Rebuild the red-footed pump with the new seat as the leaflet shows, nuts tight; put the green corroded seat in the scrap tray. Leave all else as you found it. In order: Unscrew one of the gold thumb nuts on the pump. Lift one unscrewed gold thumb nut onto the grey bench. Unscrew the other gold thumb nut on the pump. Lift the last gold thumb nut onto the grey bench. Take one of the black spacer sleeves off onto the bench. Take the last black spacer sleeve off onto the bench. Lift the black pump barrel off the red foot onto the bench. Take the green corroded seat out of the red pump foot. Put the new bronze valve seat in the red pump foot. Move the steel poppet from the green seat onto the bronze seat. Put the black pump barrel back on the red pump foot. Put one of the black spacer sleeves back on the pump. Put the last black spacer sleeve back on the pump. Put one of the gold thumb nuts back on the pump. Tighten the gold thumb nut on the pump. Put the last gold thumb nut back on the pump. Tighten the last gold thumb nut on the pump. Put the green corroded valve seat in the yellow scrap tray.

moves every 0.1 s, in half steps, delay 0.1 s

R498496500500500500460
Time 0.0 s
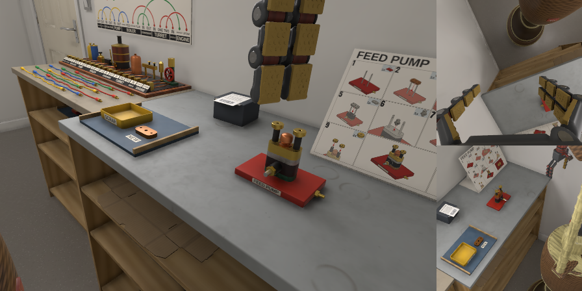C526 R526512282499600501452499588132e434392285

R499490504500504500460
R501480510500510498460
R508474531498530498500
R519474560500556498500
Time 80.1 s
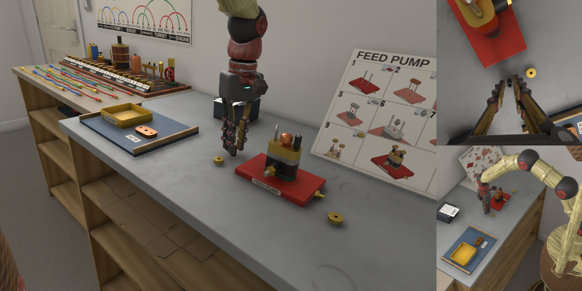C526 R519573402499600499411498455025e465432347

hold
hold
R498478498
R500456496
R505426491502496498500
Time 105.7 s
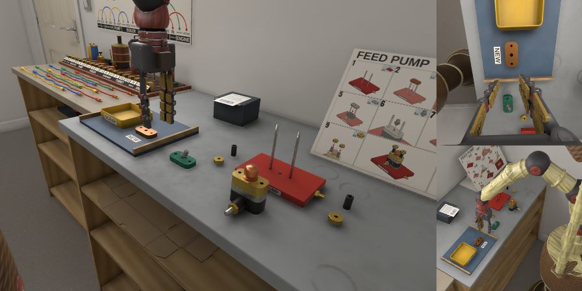C526 R466561411500600499566500576049e434415346

R449532547
R475530523
R493518505
hold
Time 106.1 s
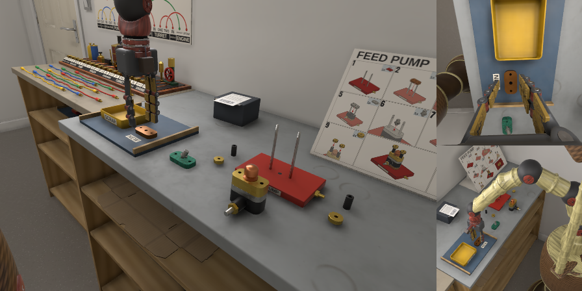C526 R455567423500600499565501576049e430421355

hold
hold
R503492496
R511488495
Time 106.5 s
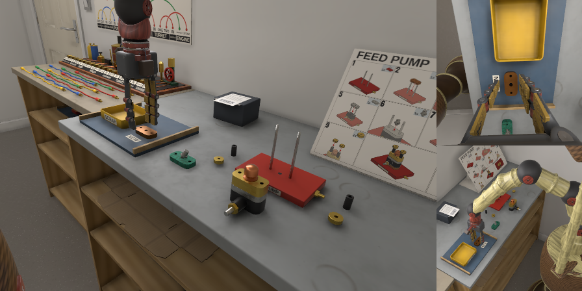C526 R455568422499600500566500576049e430421355

R515494492
R513504490500502500500
R507506493
hold
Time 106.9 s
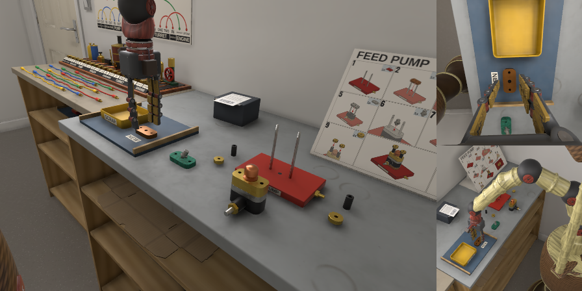C526 R457568421499600500566501575049e432421354

hold
R498496496
hold
hold
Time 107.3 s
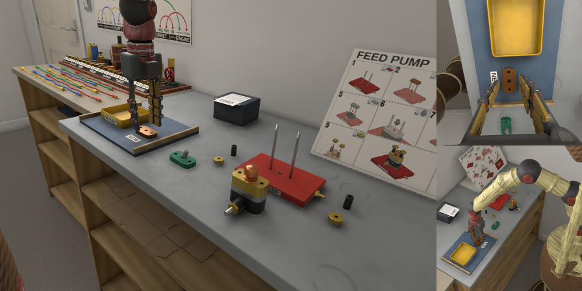C526 R457568421499600500566500575049e432421355

R500506498
R498514498
R498520498
R498516498
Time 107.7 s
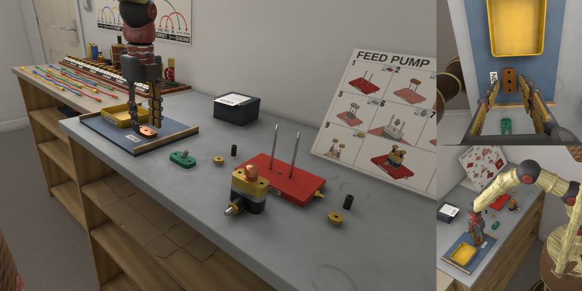C526 R457570421499600500566501575049e432422356

R500508496
R500500496
hold
R500496496500500500460
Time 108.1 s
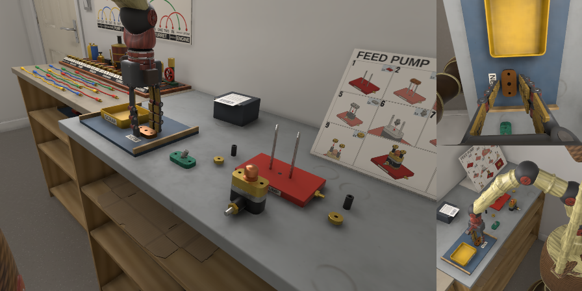C526 R457573421499600500566500575049e433424357

R500496498500500500460
R500496498500500500460
hold
R498496498502500500460
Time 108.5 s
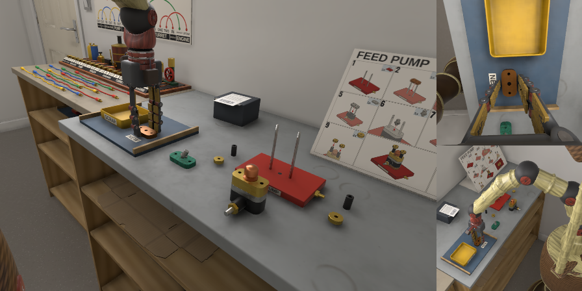C526 R457573421499600500566501575042e433424357

R498496498502500500462
hold
hold
hold
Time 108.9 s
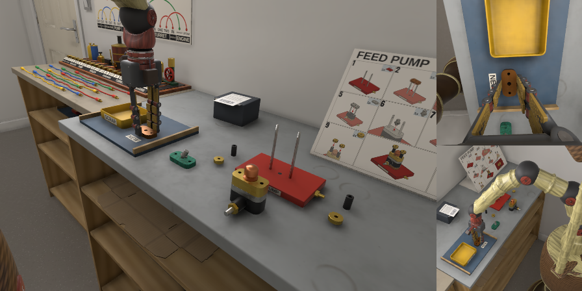C526 R457573421499600500566500575036e433424357

hold
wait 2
R500490496
R500480496
R500466498
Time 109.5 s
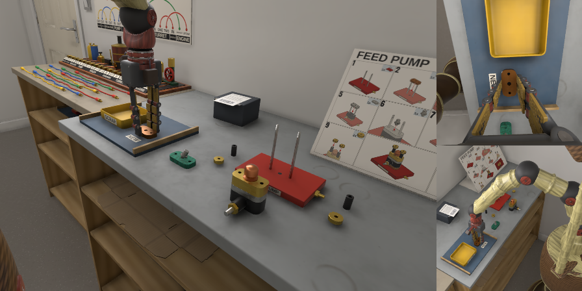C526 R457573421499600500566500575036e433424356

R503454496
R518442486
R541438475
R570440461
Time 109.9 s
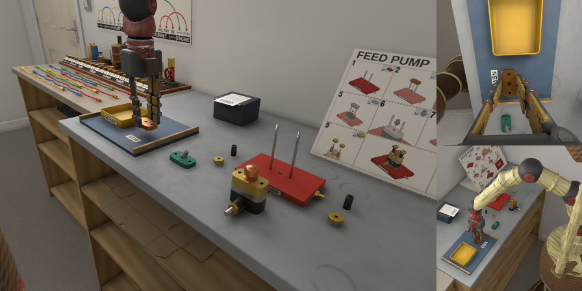C526 R459565420500600501566500575036e432419352

R592446448
R606450441498500500500
R607456438
R607460438
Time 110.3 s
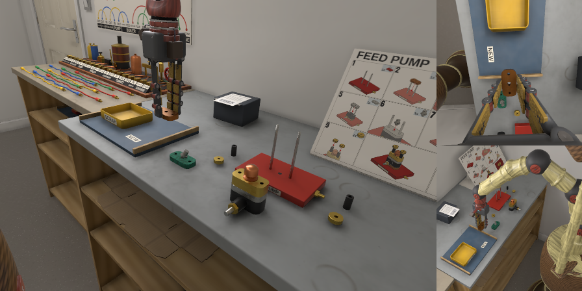C526 R477554411498600501566500575036e438413343

R607462438
R607464438
R609464438
R610466440
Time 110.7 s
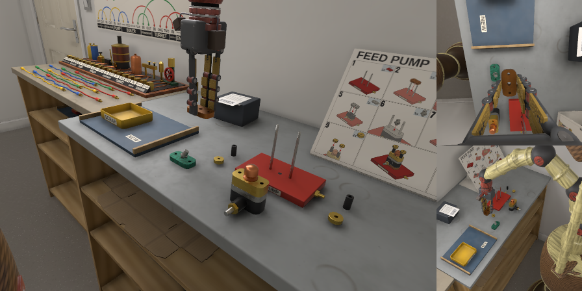C526 R499547399498600501566501575036e447412335

R609466438
R609470438
R609472438
R602482441
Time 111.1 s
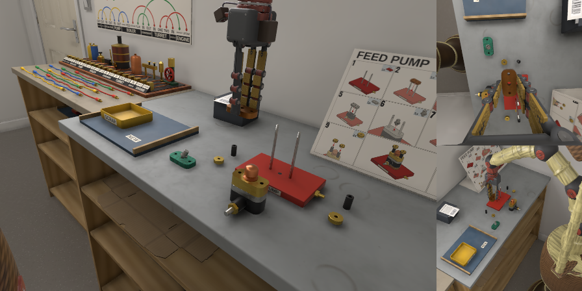C526 R523541387498600501566500575036e456413329

R590494447
R562508464
R534516480
R511510493
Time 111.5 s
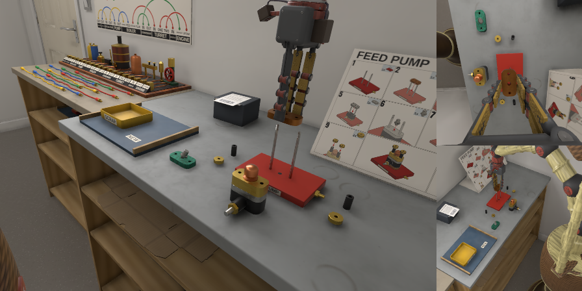C526 R541540376498600501566501575036e466417326

hold
hold
hold
R500500498500500500500
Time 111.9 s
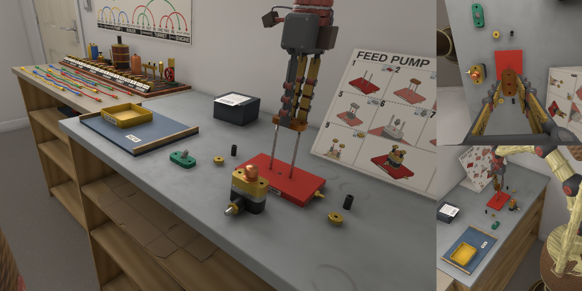C526 R543542376499600500566500575036e467418326

R500504498
R498506498
R498506498
R498506498
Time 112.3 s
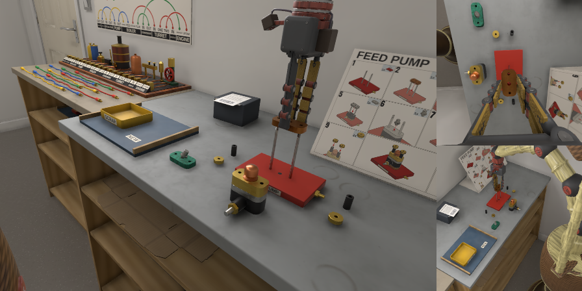C526 R543543376499600500566501575036e468418326

R500506498
hold
hold
hold
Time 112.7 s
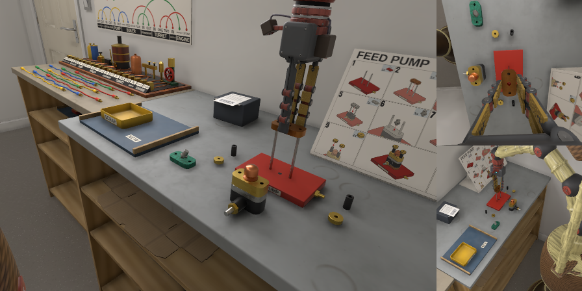C526 R543545376499600500566500575036e468419327

R501500494
R503504494
R500504498
R495502505
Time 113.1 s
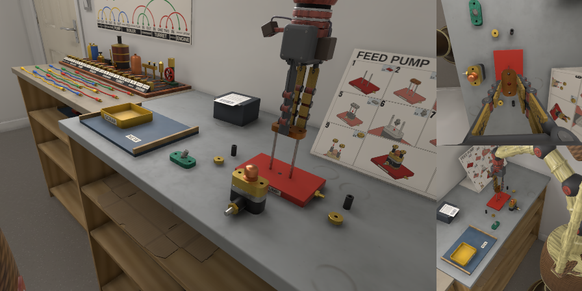C526 R543546376499600501566500575036e469420327

R494498499
R497498492
R501500494
R504498501
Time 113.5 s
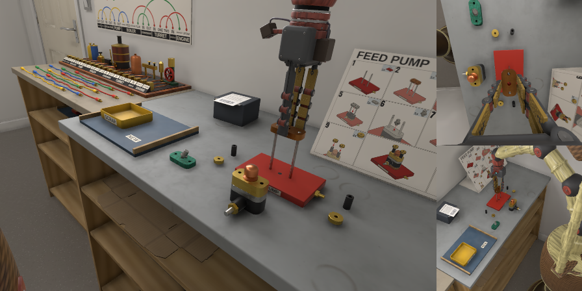C526 R543547376499600501566500575036e469420327

R498494502
R492494499
R494498497
R498504496
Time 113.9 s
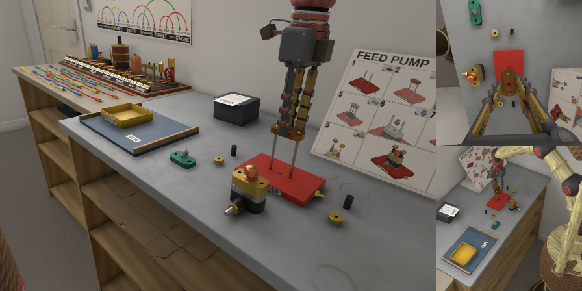C526 R543547376500600500566500575036e469420327

R500502498
hold
hold
hold
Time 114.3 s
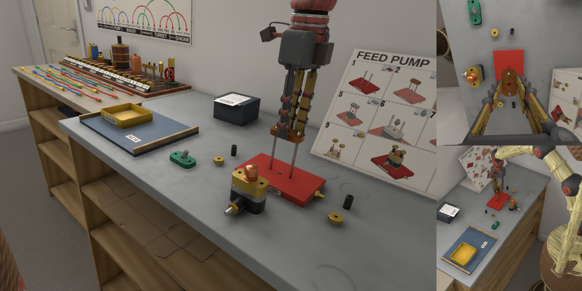C526 R543548376499600500566500575036e469421327

R500512498
R500530498
R500556498
R500568498
R500572498
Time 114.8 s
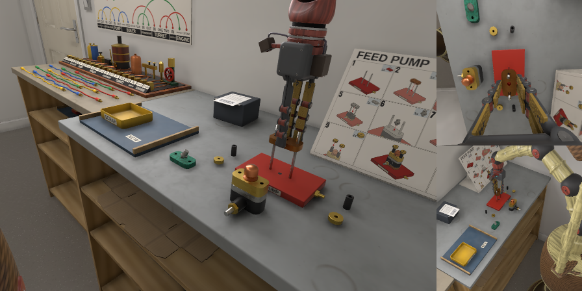C526 R543555376499600500566501575036e472424329

R500564498
R498546498
R498528498500498500513
R500510498
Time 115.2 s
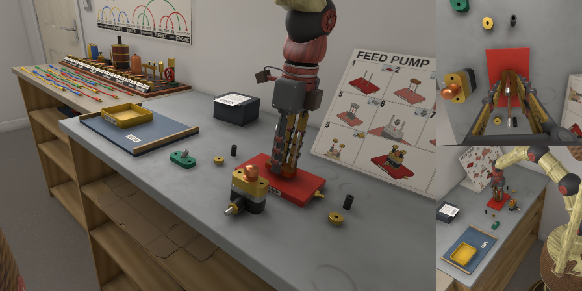C526 R543569376499600500566501575036e476431332

R500500498502500500500
hold
R498498496500500500500
hold
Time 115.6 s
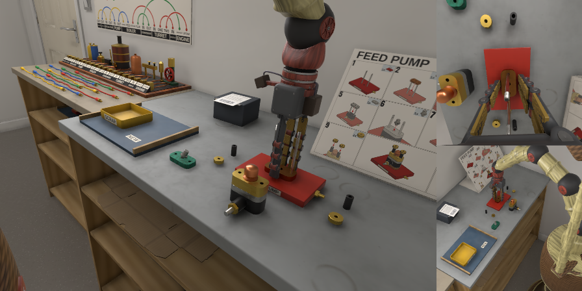C526 R543571376499600501566500575049e477432332

hold
hold
R500484496
R500468496
R500444498
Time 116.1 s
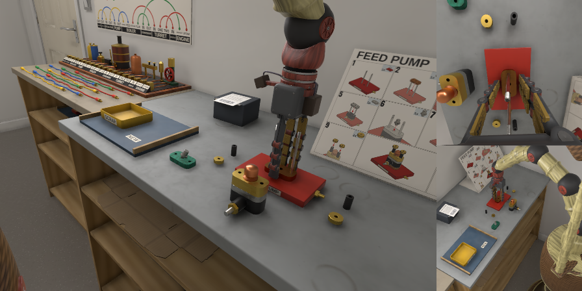C526 R543570376499600500566501575049e476432332

R498428496
R498416496
R498416496
R500418498
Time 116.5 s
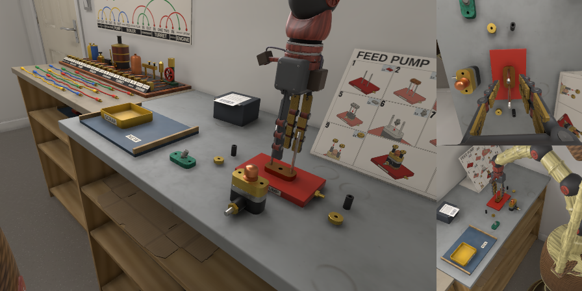C526 R543557376499600500566500575049e472425329

R498424498500500500473
R486440502
R466462506
R435490512
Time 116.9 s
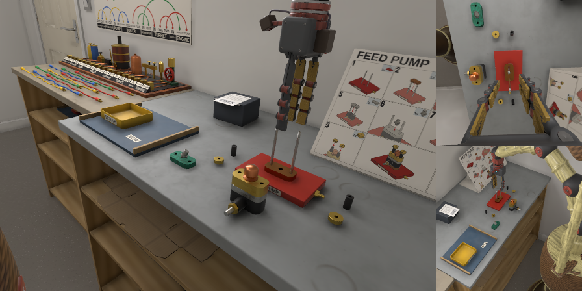C526 R542542376500600501566499576049e466417326

R412510519
R396524523
R394532525
R394540523
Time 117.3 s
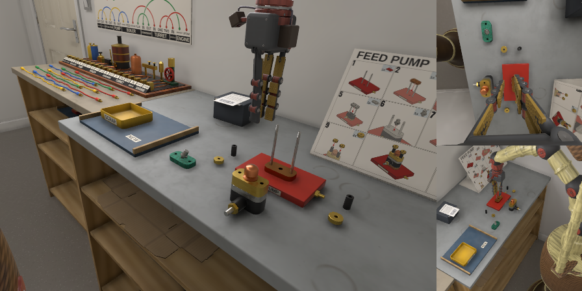C526 R525543380500600500566500576022e457413327

R396544523
R396546523
R400550522
R412554521
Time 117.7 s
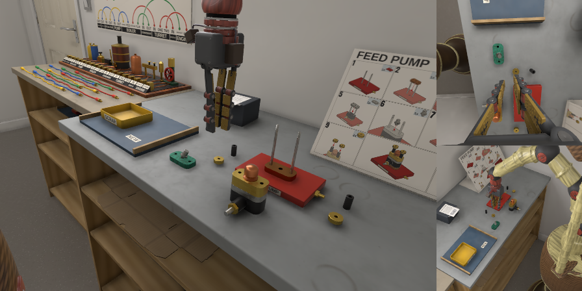C526 R503553386500600500566500575022e449412331

R428556517
R453546508
R478530503
R494514499502500502500
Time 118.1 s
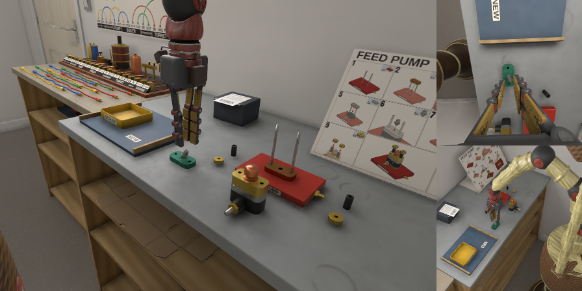C526 R488565390500600499566500575022e445415337

hold
hold
hold
hold
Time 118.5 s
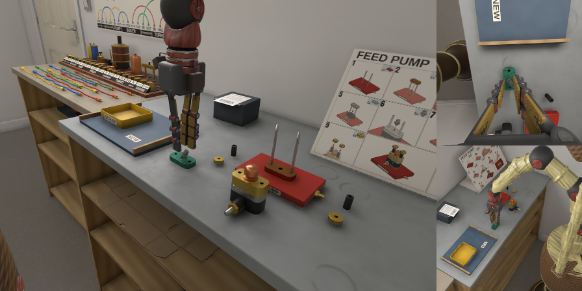C526 R487567390499600500566500575022e446416337

R500496498500526500522
R500494498500554500500
R500494498500580500500
R500494498500594500500
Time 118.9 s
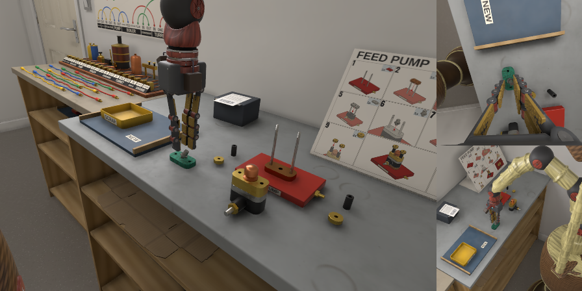C526 R487567390499600500579501562022e446416337

R500500498500580500500
R500508498500556500500
R500514496500530500500
R500516496502510500471
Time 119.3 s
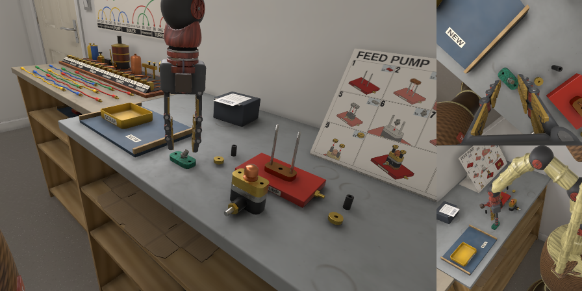C526 R487567390499600500599501511044e446416338

R498510496
R498502496
hold
hold
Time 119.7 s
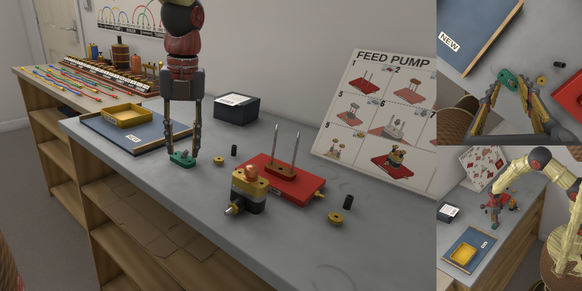C526 R487570390499600501600501506044e447418339

hold
hold
hold
hold
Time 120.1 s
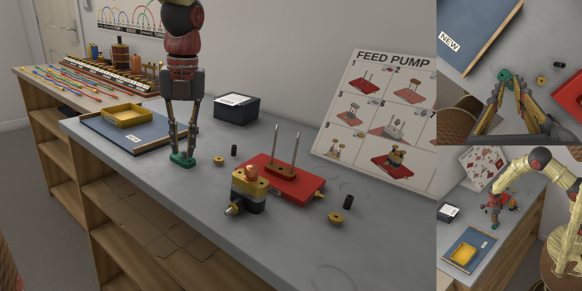C526 R487570390499600501600501506018e447418339

hold
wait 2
R498504498500500500507
R498512496500500500485
Re516508518
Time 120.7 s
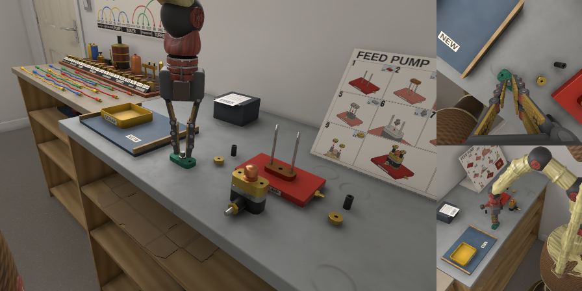C526 R487571390499600500600501506015e447418339

R500500498
hold
hold
hold
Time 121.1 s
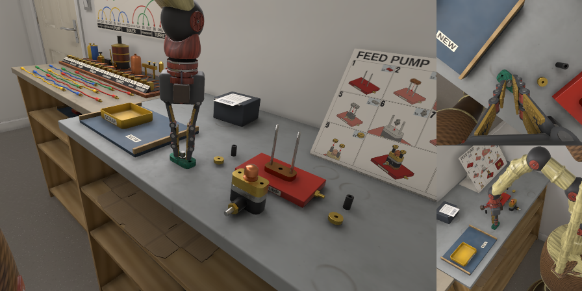C526 R487572390499600500600501506013e448418340

hold
hold
hold
hold
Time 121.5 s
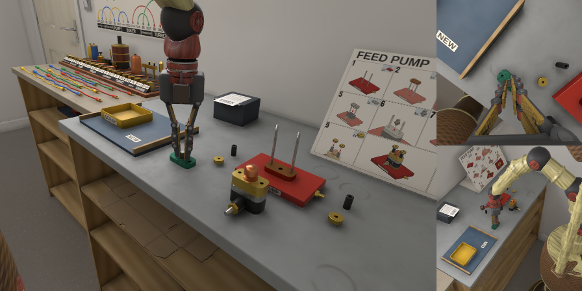C526 R487572390499600500600501506009e448418340

hold
hold
R500476496
R501456496500498500500
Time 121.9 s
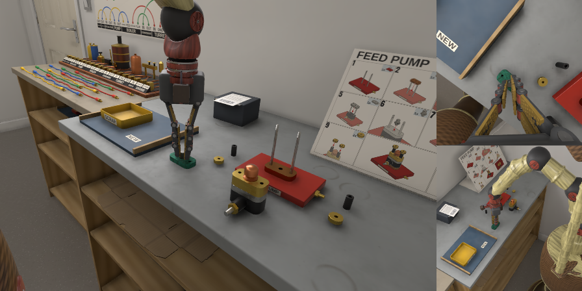C526 R487572390499600500600501506009e448418340

R517438494500492500500
R537432487500486500500
R562430482500476500500
R582434478498468500500
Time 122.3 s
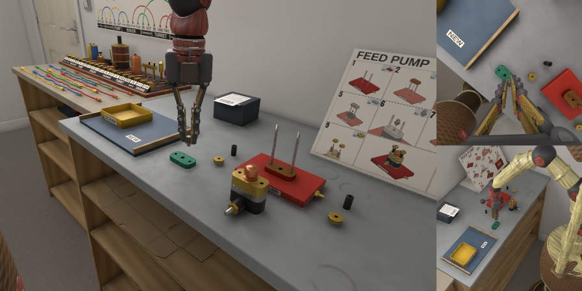C526 R492560388499600501599501514009e446413335

R594438474498462500500
R597442472500460500500
R599444472500460498500
R599446472500460498500
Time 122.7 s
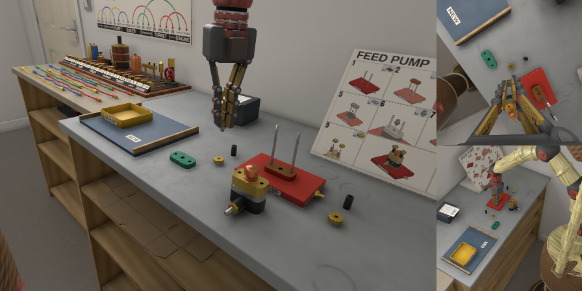C526 R512547384498600501591501541009e452411329

R601452471498458498500
R601458471500458498500
R592472475500462498500
R576484477500470498500
